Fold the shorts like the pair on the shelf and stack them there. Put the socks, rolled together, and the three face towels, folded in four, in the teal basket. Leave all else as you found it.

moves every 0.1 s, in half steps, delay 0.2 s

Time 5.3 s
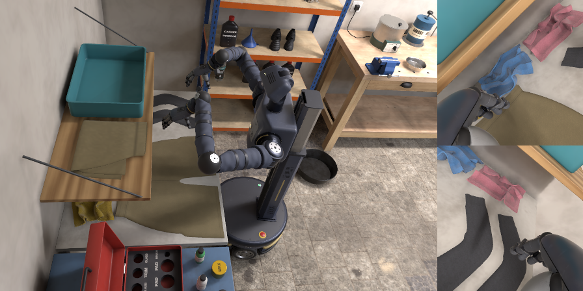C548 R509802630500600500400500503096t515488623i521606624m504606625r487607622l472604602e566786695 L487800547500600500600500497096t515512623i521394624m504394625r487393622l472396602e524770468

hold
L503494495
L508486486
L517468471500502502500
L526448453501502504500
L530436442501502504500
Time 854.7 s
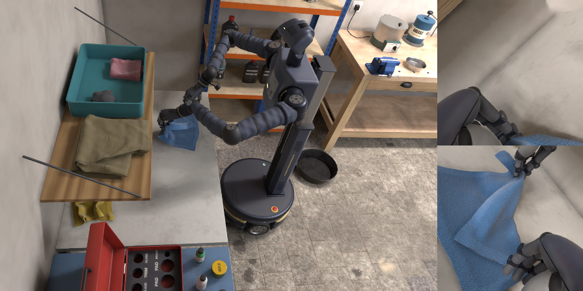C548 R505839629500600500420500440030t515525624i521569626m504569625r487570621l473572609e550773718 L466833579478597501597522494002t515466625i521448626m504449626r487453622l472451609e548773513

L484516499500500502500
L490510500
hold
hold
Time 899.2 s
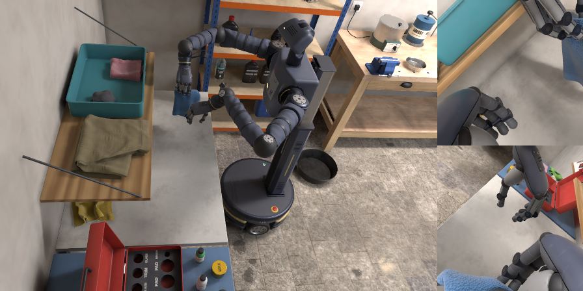C548 R494786594500600500511500401005t514532625i523553626m504552626r487549622l472549610e529751683 L509793553491600500599509494032t515477624i521430625m504430625r488429622l472427609e577751480

hold
hold
hold
hold
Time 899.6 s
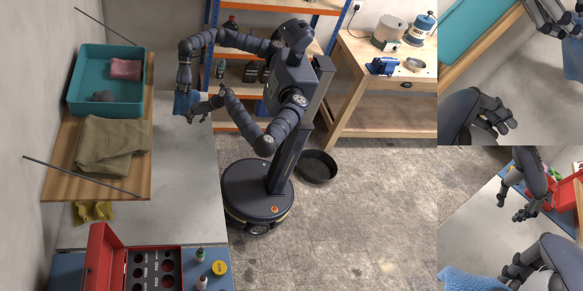C548 R494786594500600500511500401005t514532625i523553626m504552626r487549622l472549610e529751683 L509793553491600500599509494032t515477624i521430625m504430625r488429622l472427609e577751480

hold
hold
hold
hold
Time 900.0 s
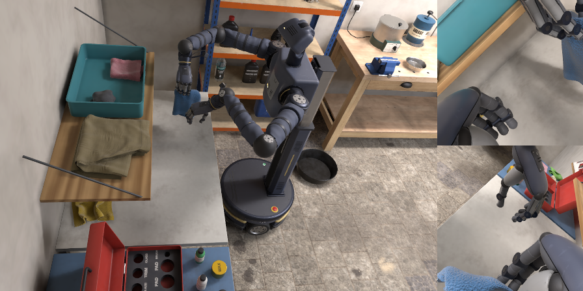C548 R494786594500600500511500401005t514532625i523553626m504552626r487549622l472549610e529751683 L509793553491600500599509494032t515477624i521430625m504430625r488429622l472427609e577751480

hold
hold
hold
hold
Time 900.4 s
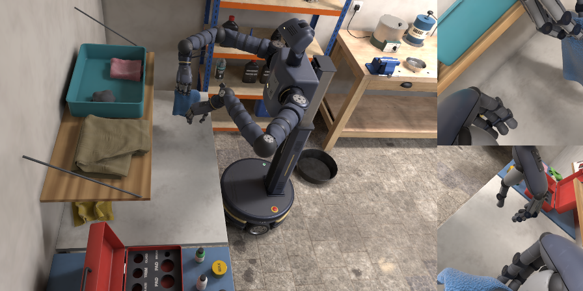C548 R494786594500600500511500401005t514532625i523553626m504552626r487549622l472549610e529751683 L509793553491600500599509494032t515477624i521430625m504430625r488429622l472427609e577751480

hold
R499494504
R496486509
R493474518
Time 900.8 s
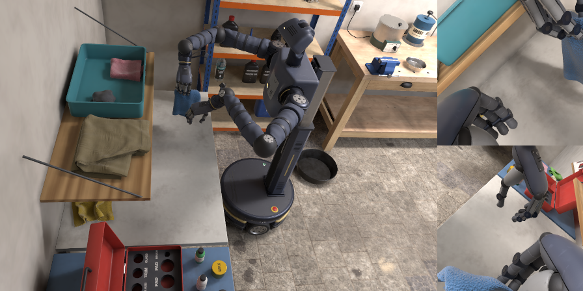C548 R494786594500600500511500401005t514532625i523553626m504552626r487549622l472549610e529751683 L509793553491600500599509494032t515477624i521430625m504430625r488429622l472427609e577751480

R490464524502498500500
R489458526
R489458526502500500500
R487458529504500501500
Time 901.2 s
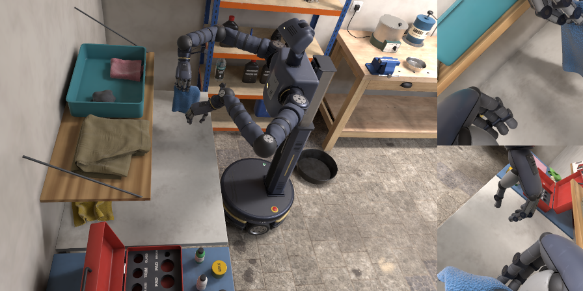C548 R492780598500600501512501401005t515532625i523553626m504552626r487549622l472549610e529748684 L509793553491600500599509494032t515477624i521430625m504430625r488429622l472427609e577751480

R487460527
R491470520502500500500
R496482511
R499492504e502488502
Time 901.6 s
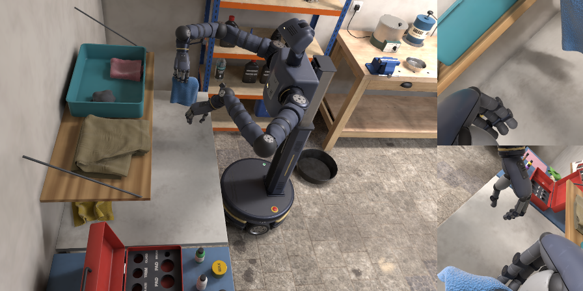C548 R489771603499600503512503401005t514532625i523553626m504552626r487549622l472549610e530745685 L509793553491600500599509494032t515477624i521430625m504430625r488429622l472427609e577751480

hold
hold
R500500500
hold
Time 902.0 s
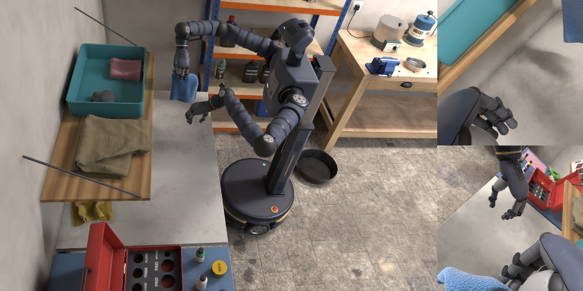C548 R489770604500600503512503401005t514532625i523553626m504552626r487549622l472549610e530743685 L509793553491600500599509494032t515477624i521430625m504430625r488429622l472427609e577751480

hold
R500498500 L500498500
R500492500 L500492500
R502482500e500484500 L500482500e498482500
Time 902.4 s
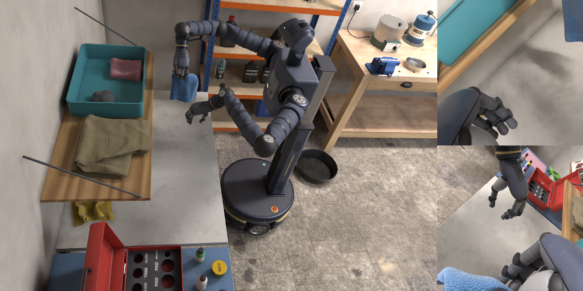C548 R489770604500600503512503401005t514532625i523553626m504552626r487549622l472549610e530743685 L509793553491600500599509494032t515477624i521430625m504430625r488429622l472427609e577751480

R502472500e500470502 L500472500e498470500
R500464502e500460502 L502464502e498460500
R500456502e500456500 L502456502e500456500
R500446500e500450498 L500446500e500450500
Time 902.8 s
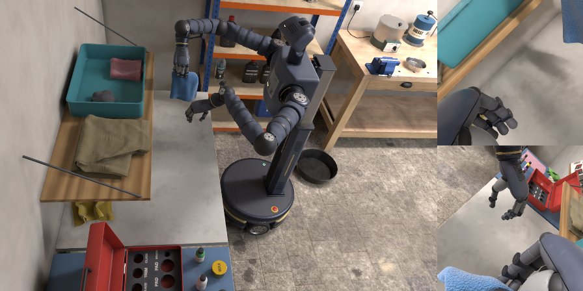C548 R489764604500600503512503401005t514532625i523553626m504552626r487549622l472549610e530737685 L509788553491600500599509494032t515477624i521430625m504430625r488429622l472427609e577745480

R502438500e501446496 L500440500e498448500
R502450500e500454498 L500450500e498454500
R500454500e500458500 L500454500e498456500
R500456500e500456500 L500456500e500456500
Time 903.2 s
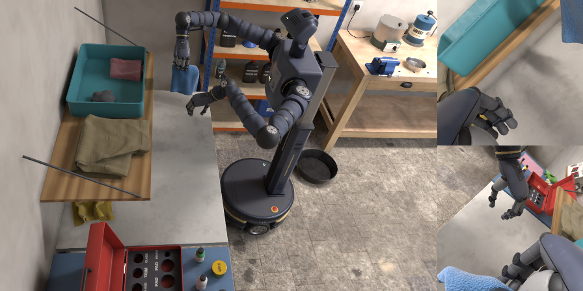C548 R489753604500600503512503401005t514532625i523553626m504552626r487549622l472549610e530727684 L509777553491600500599509494032t515477624i521430625m504430625r488429622l472427609e577735480

R500456500e500454500 L500454500e500456500
R500456502e500456500 L500456500e500456500
R500458502e500458500 L502458500e500456500
R500462500e500460500 L502462500e500460500
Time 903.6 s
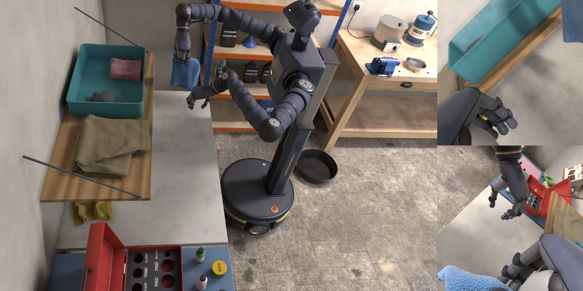C548 R489744604500600503512503401005t514532625i523553626m504552626r487549622l472549610e530717684 L509768553491600500599509494032t515477624i521430625m504430625r488429622l472427609e577725480

R502460500e500458500 L500460500e500460500
R502460500e500460500 L500460500e498460500
R500458500e500460500 L500458500e498458500
R500456500e500456500 L500456500e498456500
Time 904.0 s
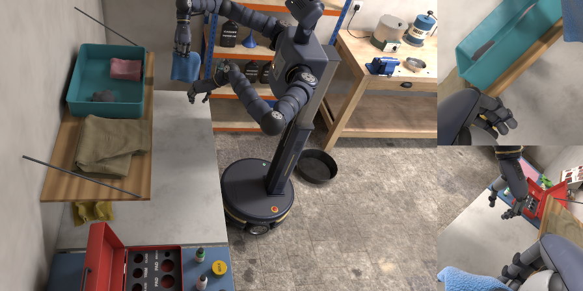C548 R489735605500600503512503401005t514532625i523553626m504552626r487549622l472549610e530709685 L509759553491600500599509494032t515477624i521430625m504430625r488429622l472427609e577716480

R500454500e500454500 L500454500e498454500
R500454500e500454500 L500454500e498454500
R500452500e500454500 L502454500e500454500
R502454500e500454500 L500454500e500454500
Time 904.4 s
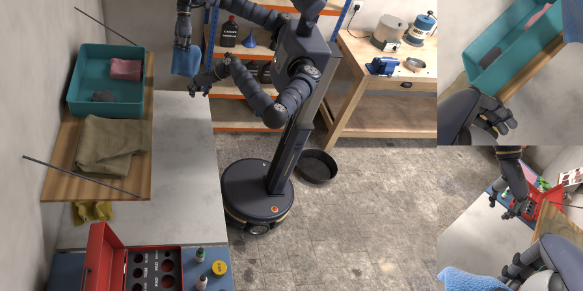C548 R489726605500600503512503401005t514532625i523553626m504552626r487549622l472549610e530699684 L509749553491600500599509494032t515477624i521430625m504430625r488429622l472427609e577707480

R502456500e500456500 L500456500e498456500
R500464502e500458502 L500464500e498458500
R500472502e500466502 L502472500e500464500
R500484500e500480502 L502482500e500478500
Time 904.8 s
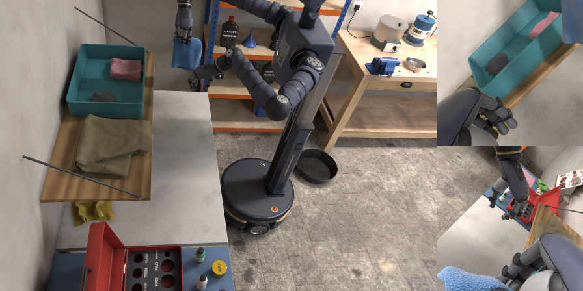C548 R489716604500600503512503401005t514532625i523553626m504552626r487549622l472549610e530689685 L509740553491600500599509494032t515477624i521430625m504430625r488429622l472427609e577697480

hold
hold
R500498500
hold
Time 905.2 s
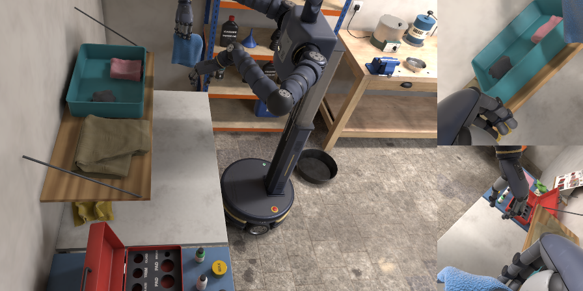C548 R489714605500600503512503401005t514532625i523553626m504552626r487549622l472549610e530687685 L509737553491600500599509494032t515477624i521430625m504430625r488429622l472427609e577694480

L500498502
hold
hold
B502500500
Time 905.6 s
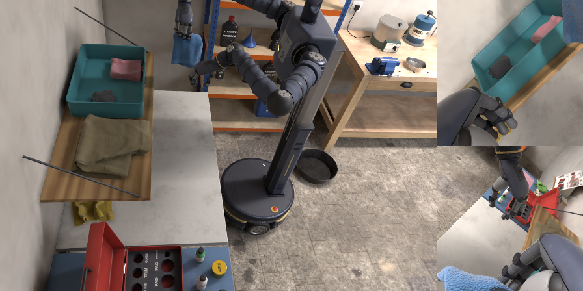C548 R489713604500600503512503401005t514532625i523553626m504552626r487549622l472549610e530687685 L509737553491600500599509494032t515477624i521430625m504430625r488429622l472427609e577694480

B510500500
B522500500
B535500501
B545500501
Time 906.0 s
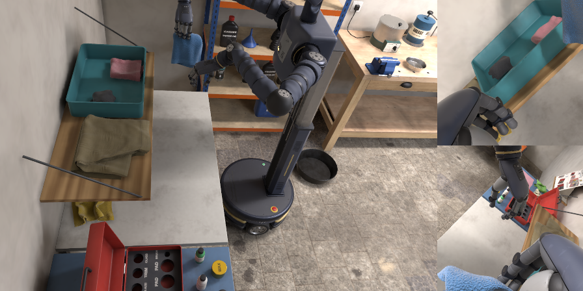C548 R487713604499600503512503401005t514532625i523553626m504552626r487549622l472549610e526687684 L507736553490600500599510494032t515477624i521430625m504430625r488429622l472427609e573694480

B553500501
B557500501
B558500502
B556500502
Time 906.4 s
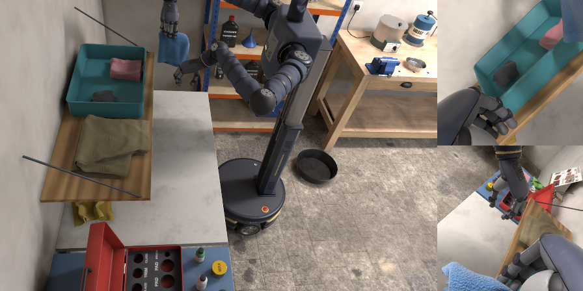C548 R466713602500600503512503401005t514532625i523553626m504552626r487549622l472549610e504687682 L486737551491600500599509494032t515477624i521430625m504430625r488429622l472427609e552694477

B551500501
B543500501
B532500501
B519500501
